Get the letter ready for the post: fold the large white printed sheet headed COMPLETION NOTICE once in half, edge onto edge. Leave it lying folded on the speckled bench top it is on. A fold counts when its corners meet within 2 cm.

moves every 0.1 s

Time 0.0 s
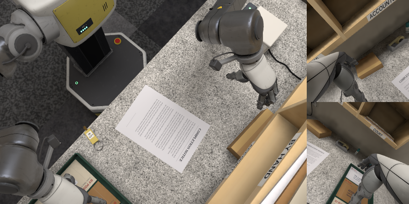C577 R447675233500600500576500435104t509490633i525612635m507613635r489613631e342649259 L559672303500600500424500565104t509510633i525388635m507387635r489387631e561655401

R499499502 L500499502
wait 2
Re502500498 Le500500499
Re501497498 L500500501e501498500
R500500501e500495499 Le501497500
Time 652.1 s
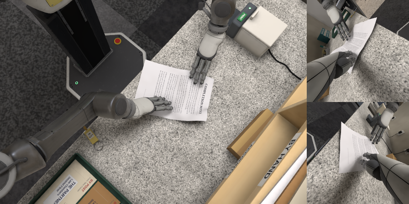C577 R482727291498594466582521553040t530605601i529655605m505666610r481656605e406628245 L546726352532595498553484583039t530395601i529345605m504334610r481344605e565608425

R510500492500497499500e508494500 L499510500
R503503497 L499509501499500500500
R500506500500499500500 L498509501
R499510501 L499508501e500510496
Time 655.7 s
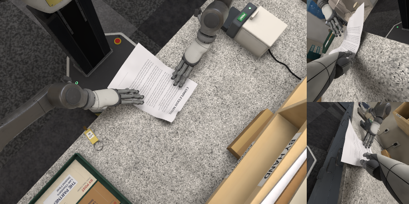C577 R453725301506598480593502538039t530605601i529655605m504665610r481656605e372637248 L534733347530595489574484565039t530395601i529345604m504334610r481344605e565615417

R463495503513500487500
R464498511511500490500
R468501517508500493500
R473504521506500495500
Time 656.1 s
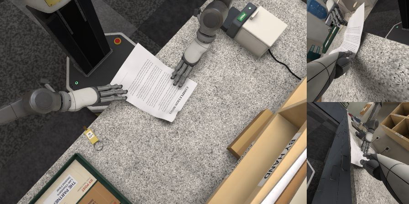C577 R441724305518598493592486537039t530605601i529655605m504665610r481656605e347635257 L534733347530595489574484565039t530395601i529345604m505335610r481344605e565615417

R474507524504500496500
R473509527503500497500
R473511530503500497500e472515525 Lm499500500
R474514533504500497500e472518528
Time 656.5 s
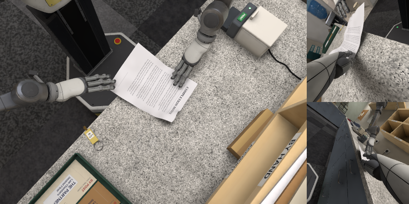C577 R429729317524597498591478536039t530605601i529655605m504665610r481656605e333641267 L534733347530595489574484565039t530395601i529345604m505334610r481344605e565615417

R477515532503499498500
R486510521502499499500
hold
R500500501
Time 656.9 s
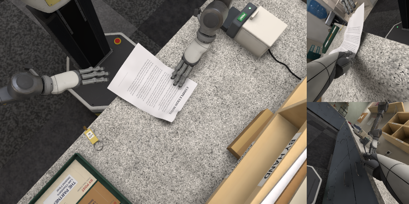C577 R424732324526597501590476536039t530605601i529655605m504665610r481656605e326646275 L534733347530595489574484565039t530395601i529345604m504334610r481344605e565615416

hold
hold
R504512506 Li499501500
R510524511
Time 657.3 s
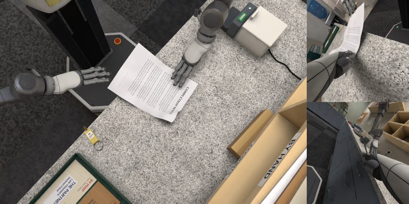C577 R425736325525597501590476536039t530605601i529655605m504665610r481656605e327648276 L534733347530595489574484565039t530395601i529345604m504334610r481344605e565615416

R513523511
R515513508
R520506502
R524502496
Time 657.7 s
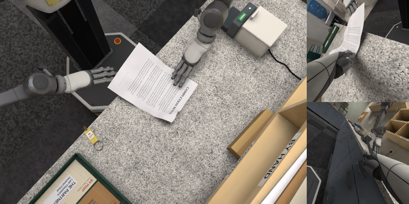C577 R433741327525597501590476536039t530605601i529655605m504665610r481656605e334658275 L534733347530595489574484565039t530395601i528346604m504334610r481344605e565615416

R526500492
R523497491
R518490492 Lm501500501
R512482494499501500500
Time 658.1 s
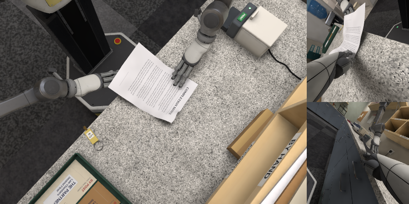C577 R442739323525597501590476536039t530605601i529655605m504665610r481656605e343659269 L534733347530595489574484565039t530395601i528346604m505333609r481344605e565615416

R510476494498501501500e518483479 Lm501501501
R510472494e520480478
R512472492498500501500
R513474492498500502500
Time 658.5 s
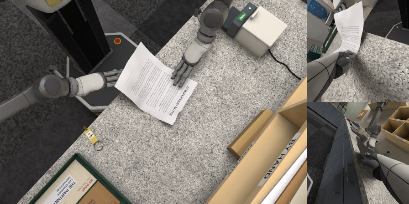C577 R447728320523597498591479536039t530605601i529655605m504665610r481656605e350652261 L534733347530595489574484565039t530395601i528346604m505334610r481344605e565615417

R514476492497500503500
R515477491497500503500
R516478490497500503500
R517480489497500503500 Lm500501501
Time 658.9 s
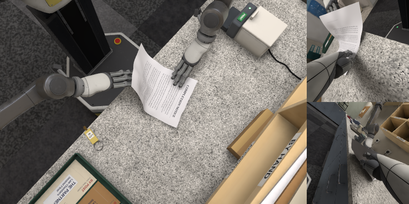C577 R453719316519598494592484537039t530605601i529655605m504665610r481656605e360644254 L534733347530595489574484565039t530395601i528346604m505334610r481344605e565615417

R518483489496500503500
R519485488495499504500
R520487487494499504500 Lm500501501
R521487487494499504500e535480487
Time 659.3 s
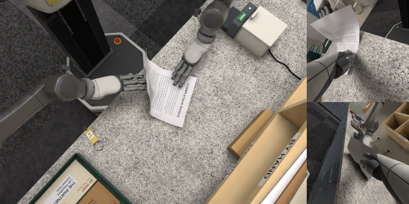C577 R462713310514598488592492539039t530605601i529655605m504665610r481656605e371638249 L534733347530595489574484565039t530395601i528346604m505334610r481344605e565615417

R521490487495498505500e534479488
R521492486495498505500e532481491
R520496487495498504500e529484493 Lm500501501
R518498488495498504500
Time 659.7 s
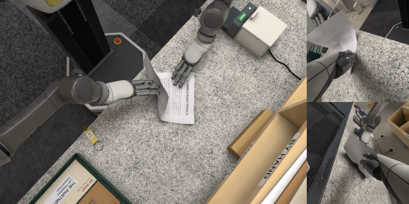C577 R470711304507598481591502542039t530605601i529655605m504665610r481656605e384630245 L534733347530595489574484565039t530395601i528346604m505334610r481344605e565615417

R516500490495498504500
R516501490495498504500
R515503490495497504500
R514505491495497504500
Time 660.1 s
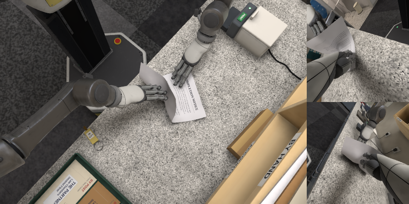C577 R477712299502597474589510545039t530605601i529655605m504665610r481656605e395626244 L534733347530595489574484565039t530395601i528346604m504335610r481344605e565615417

R508503495
hold
R499499501
hold
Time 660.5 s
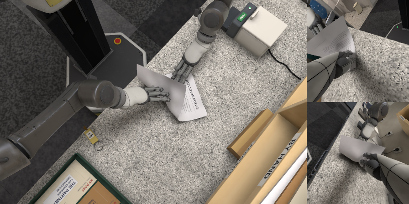C577 R478713298501596473588512545039t530605601i529655605m504665610r481656605e398625244 L534733347530595489574484565039t530395601i528345604m504335610r481344605e565615417

hold
hold
hold
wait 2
R489503499502499499500
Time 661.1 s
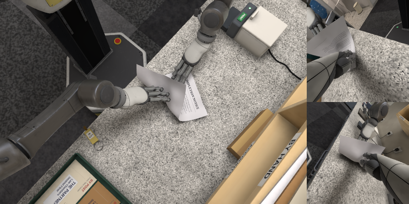C577 R478713298501596473588512546039t530605601i529655605m504665610r481656605e398625244 L534733347530595489574484565039t530395601i528345604m504335610r481344605e565615417

R479507496504498497500
R473510493505498496500
R474510493505498496500
R477511493504498497500 Lm501500501
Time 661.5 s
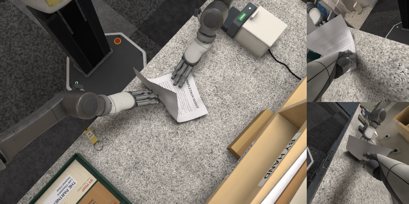C577 R468717295507598480587504549039t530605601i529655605m504665610r481656605e383627244 L534733347530595489574484565039t530395601i528345604m505335610r481344605e565615417

R480513493503498498500
R481514494503499498500
R482514495503500498500 Lm501500500
R482515494502500499500 Lm500501501
